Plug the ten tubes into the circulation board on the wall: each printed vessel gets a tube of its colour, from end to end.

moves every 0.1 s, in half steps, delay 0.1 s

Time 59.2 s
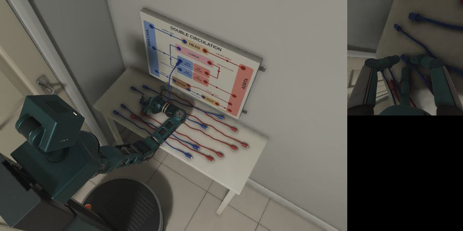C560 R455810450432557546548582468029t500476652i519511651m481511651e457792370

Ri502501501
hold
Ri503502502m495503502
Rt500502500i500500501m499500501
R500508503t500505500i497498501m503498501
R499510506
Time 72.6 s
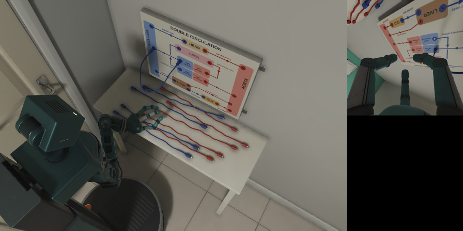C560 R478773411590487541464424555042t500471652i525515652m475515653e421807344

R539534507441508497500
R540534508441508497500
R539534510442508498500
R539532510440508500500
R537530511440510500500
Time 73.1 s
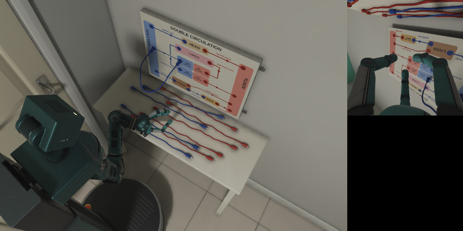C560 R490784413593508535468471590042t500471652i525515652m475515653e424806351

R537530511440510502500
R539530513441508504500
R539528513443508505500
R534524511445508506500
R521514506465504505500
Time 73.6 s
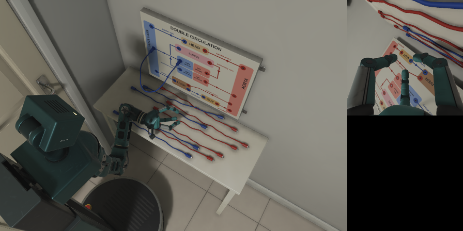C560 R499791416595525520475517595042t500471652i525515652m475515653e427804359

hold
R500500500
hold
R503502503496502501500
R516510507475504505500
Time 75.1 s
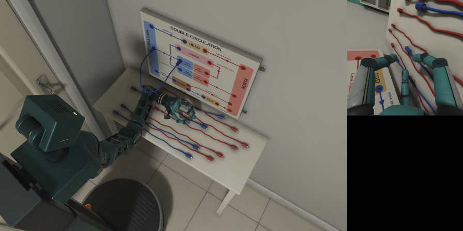C560 R518800422578552466463583541042t500471652i525515652m475515653e441787386

R532512502476502527500
R525524495489500514500
R515530490498500501500
R508522494
hold
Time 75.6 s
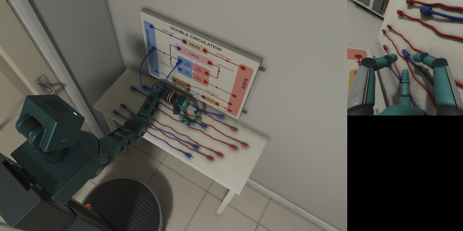C560 R524805421569557456451582530042t500471652i525515652m475515653e448779392

hold
hold
R502500499t500505500i495497500m505497500
Rt500510500i491495500m510495500
R503502497t500502500i497498499m504498499
R503502497503500500500t500506498i492495497m508495497
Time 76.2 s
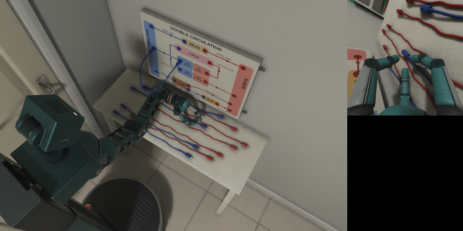C560 R525805421569557456451582530028t500478652i519511652m481511652e449780392

R508504494t500504500i497498500m503498500
R511508491t500502500i499499500m502499500
R516510487t500503499i496498498m505497498
R518512488t500499501i501501501m499501501
R515514490t500502500i498499500m502499500
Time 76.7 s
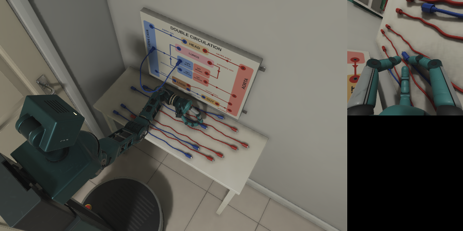C560 R527807419569558457451582531018t500481651i515509650m486508651e449780391

R514514491t500504498i495497498m505497498
R511512494t500499500i501501500m499500500
R507512497t500501500i499499500m502499500
R504512499t500498502i503502502m496502502
R503510497t500500501i500500501m501500500
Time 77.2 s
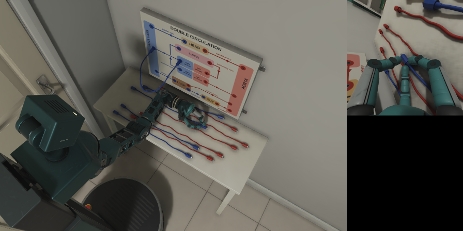C560 R530810417569558457451582531015t500482651i514508651m488507651e451780390

R502512496t500504498i495497498m505497498
R502514496t500504500i498499501m501499502
Rt500503501i499499502
Rt500502501i504502501m495503502
R502512496498500501500t500504500i504502501
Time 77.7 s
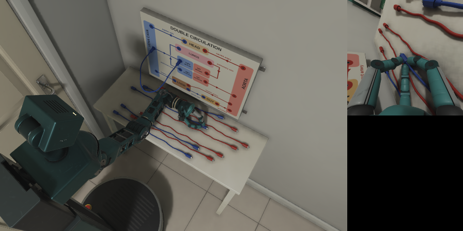C560 R530811418570558457452582532009t500486652i512507652m490506651e452780390

Rt500505500
Rt500504500
Rt500504500
Rt500502499i499499500m500500501
Rt500505497i495497498m504498499
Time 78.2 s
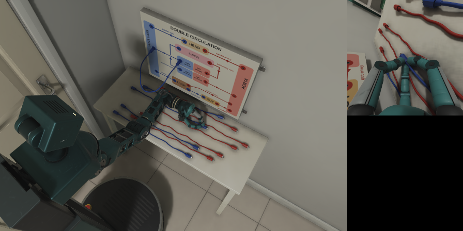C560 R530811417570557458452582532007t500490653i512507651m490506650e452780390

hold
hold
hold
R496492498
R487474503
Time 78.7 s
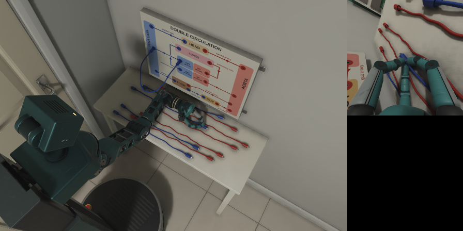C560 R530811418570558458452582532005t500491652i511507651m491505651e452780390

R474456513500496497500
R467448519504492492500
R469462512510482481500
R478478505517470473500
R483488495523464474500
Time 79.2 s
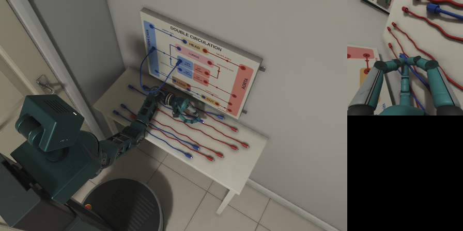C560 R524801421581552471457585531005t500491652i511507651m491505651e443790382

R485486494526464479500
R487484493530464486500
R485482494532464492500
R485480494534466498500
R485478497537466504500
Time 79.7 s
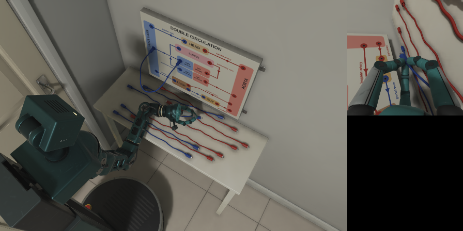C560 R520796421589544514454579541005t500491652i511507651m491505651e434802362

R483476498539468510500
R483472501540472511500
R481468505540472514500
R482468507538472515500
R481466508538474518500
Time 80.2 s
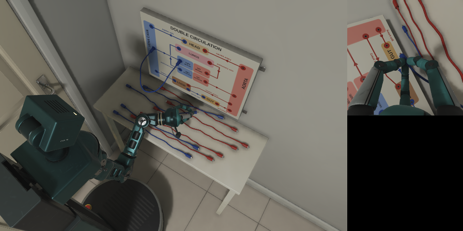C560 R515789422576542550436558550005t500491652i511507651m491505651e431805352

R479464509538474518500
R478462510538474518500
R478460510536472519500
R476460512536472519500
R474458513538472521500
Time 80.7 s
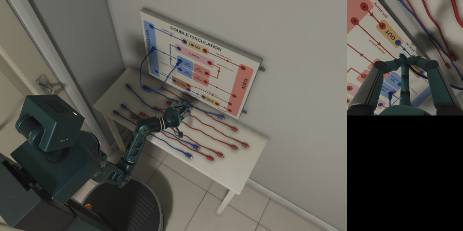C560 R509779426553530579416528546005t500491652i511507651m491505651e431806347

R470456514536470522500
R467452519535468521500
R465450523534468519500
R463448527532466518500
R461446534529466517500
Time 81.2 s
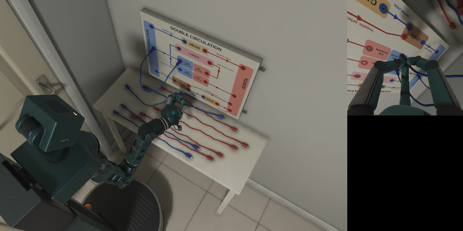C560 R499765431525509597403499525005t500491652i511507651m491505651e434806346

R463450543527466517500
R479462550521472514500
R499478552515482509500
R513494544
R518506532
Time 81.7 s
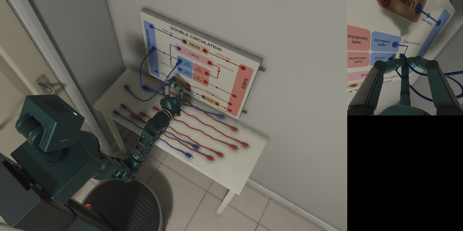C560 R494755445501491600401485500005t500491652i511507651m491505651e442803353

R512506518499500498500
hold
R500500500
hold
hold
R506502508500498500500
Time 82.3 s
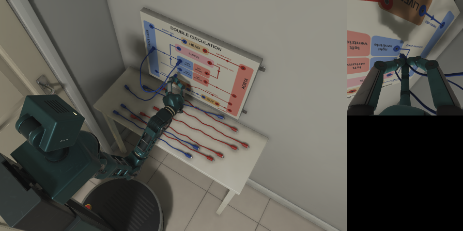C560 R496756447501491600401486500005t500491652i511507651m491505651e443802355

R514502514500494500500
R517500517500492500500
R515500516
R510498515500498500500
R506498513i495497498
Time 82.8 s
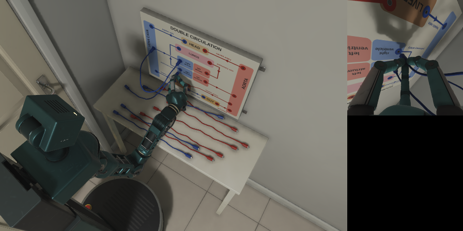C560 R498756450497491600401486495005t500491652i511507651m491505651e446801357

R506498513
R506500511
R508502509
R509502511t500504498
R509504514
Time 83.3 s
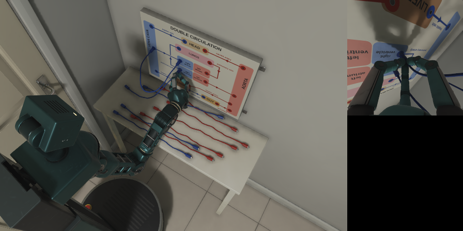C560 R500756453496491600401486495005t500492652i511506651m491505651e448800359

R509504514
R510504515
R510504518
R512506521
R511506520
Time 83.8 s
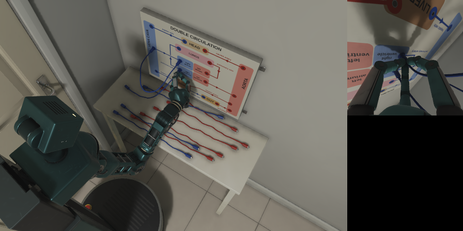C560 R501756454496491600401486495005t500492651i511507651m490506651e449799360

R512508521
R512508524
R512510524
R512510521
R507506515
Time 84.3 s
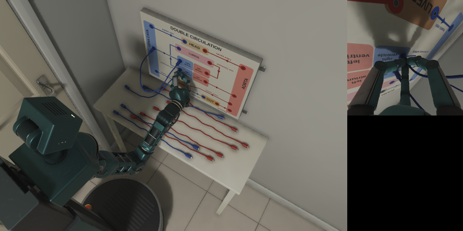C560 R501756455495490599401486494005t500493651i512507650m490506650e449799361

R502504509
R498502501
R495500497
R495500497
hold
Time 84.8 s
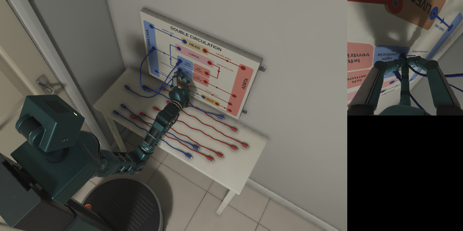C560 R501756454496491600401486495005t500492651i511506651m490506651e448799360

Ri496498498
hold
hold
Rt500502499i497498498m503498498
R498498501t500495500i502501500m498501500
Rt500488501i507504501m493504501
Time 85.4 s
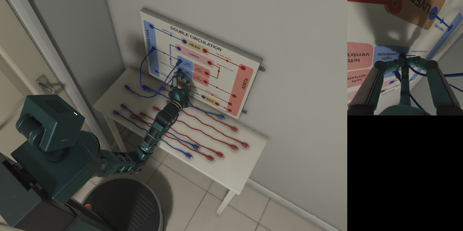C560 R501756454497491600401486495005t500492651i511506651m490506651e448799360

R500500500t500487501i508505501m491505501
R500500497t500491501i507504501m492505501
R505502493
R512504483
R516506469
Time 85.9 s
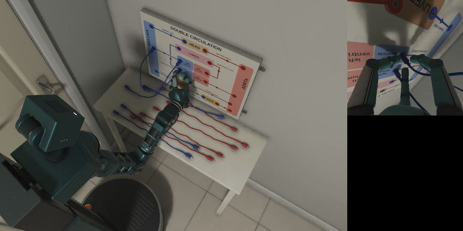C560 R501756453496491600401486495028t500478652i519511652m481511652e448799360

R512506449
R507506430
R499512413501498507500
R492520408502498519500t500497500i502501500m498501500
R483528421502496537500t500493500i506503500m494503500
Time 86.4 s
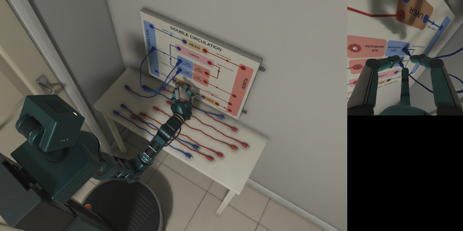C560 R503759436496491600402482495029t500478652i520511652m480511652e446802351

R475534441502494553500
R468538454502494560500t500496500
R464538462502494560500
R462534469500496560500
R460530473500496560500
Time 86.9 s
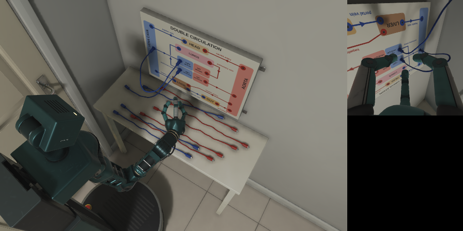C560 R494769421499487599426433490042t500471653i525515652m475515652e436806341

R457530478500496560500
R455530483498496558500
R453526487497496559500
R450524489497496559500
R448524493495498561500
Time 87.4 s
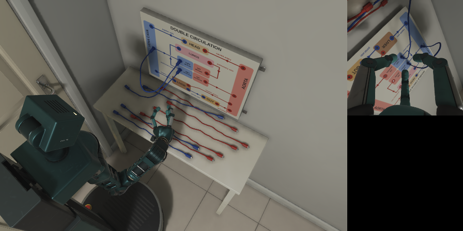C560 R483775416503489599468406490042t500471653i525515652m475515652e430807338

R448524496494498559500
R447522502494498559500
R447522504492498560500
R445520509490496560500
R443518513488496559500
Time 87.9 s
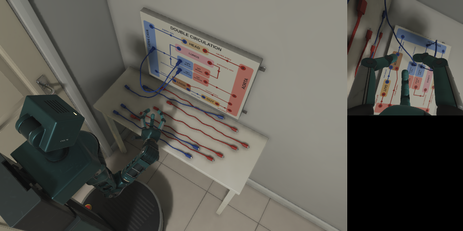C560 R469782416506497600523403496042t500471653i525515652m475515652e424807335

R441516517488498559500
R441516520487500560500
R441516522484500559500
R439516524483500558500
R441514525481502556500
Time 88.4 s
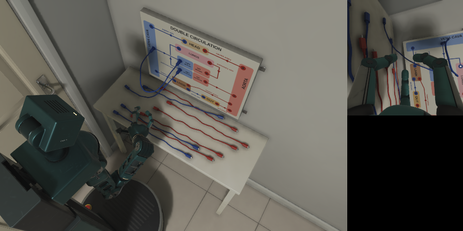C560 R451787422502514599574433508042t500471653i525515652m475515652e422807334

R440514528480504555500
R444512533479506556500
R448512534479508556500
R455512539477510555500
R458512544477512555500
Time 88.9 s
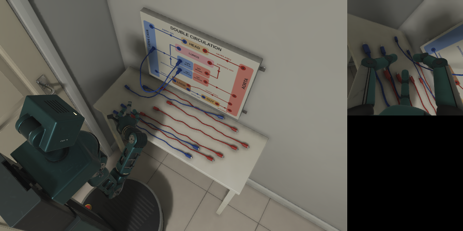C560 R436791431497533594598481510042t500471653i525515652m475515652e423807336

R464510547477512555500
R471510550476514553500
R480510552476514553500
R486510553476516553500
R490510554476518553500
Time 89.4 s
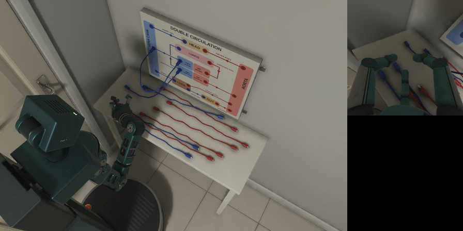C560 R429794443489549587596526498042t500471653i525515652m475515652e427807343

R494510553475518551500
R502508553475518551500
R509506552476518553500
R518506547478518552500
R521506542478518552500
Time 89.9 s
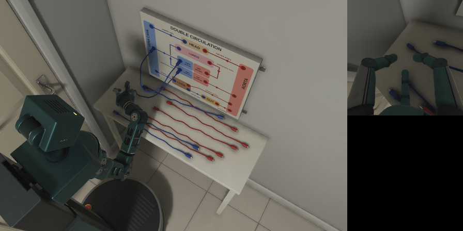C560 R430797458474560576567568470042t500471653i525515652m475515652e432804356

R526508535480518552500
R530510530481518549500
R526516528486516543500
R518524529490514532500
R503530523495508517500
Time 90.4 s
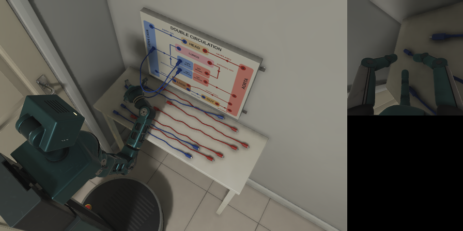C560 R435800466460558571532582452042t500471653i525515652m475515652e435802360

R491530515500502503500
R491520508
R497508503500500497500
hold
hold
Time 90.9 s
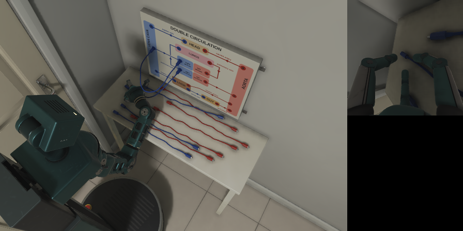C560 R435805469460557571528582450042t500471653i525515652m475515652e435802361

R494504508
R490510516t500503500i498499500m502499500
R488512520t500505500i496498500m504498500
R488512520
R490512516t500501500i499499500m501499500
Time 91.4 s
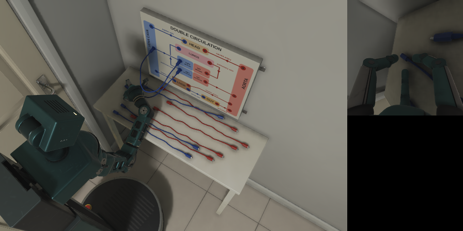C560 R432808473460557571528582450035t500475653i522513652m477513652e435801363

R492514512t500505498i494497498m505497498
R495512509t500501500i499499500m501500500
R498510507t500504499i496498499m504498499
R500506503t500498501i501501501m499500501
hold
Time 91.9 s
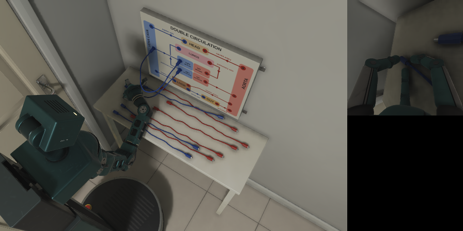C560 R431810475460557571528582450027t500478652i519511651m481511651e434801364

Ri502501501
Ri503501501m498501501
Rt500503500i500500501m500500501
R498506501t500505500i497498501m502499501
R497510503m503498501
R495512504t500503499i497498499m503498499
R495514504t500505498i494497497m506497498
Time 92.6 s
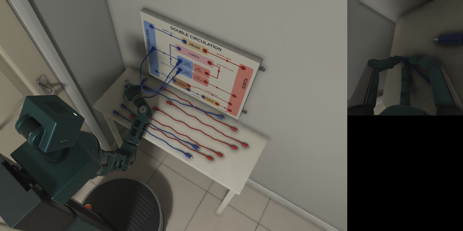C560 R431811475460557572528582450021t500481652i516509652m484509652e434801365

R497514503t500506498i494496497m506497497
R498514501t500505498
Rt500503499i497498499m503498499
Rt500501500i499500500m500500501
Rt500501500i498499500m502499500
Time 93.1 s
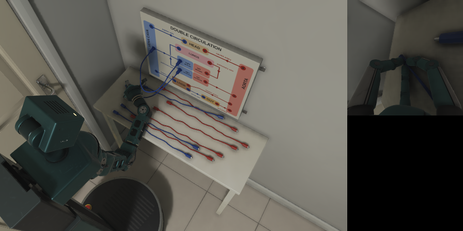C560 R430811475460557572528582450008t500487650i510506649m489506649e434801365

Rt500501500i497498499
Rt500502500m503498499
R498512501
Ri496498499
Rm504498499
Rt500502500
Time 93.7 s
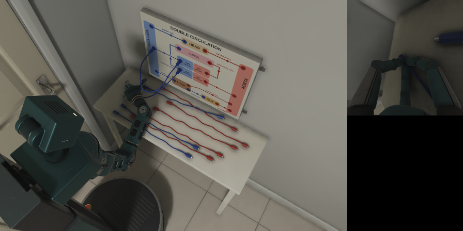C560 R430811475460557572528582450006t500489650i510506650m490506650e434801365

Rt500502499
Ri496497498
Rt500502499m504497498
R500508500
R503492495
R508472488
R510452477502500496500i495497498
R505448468501504489500
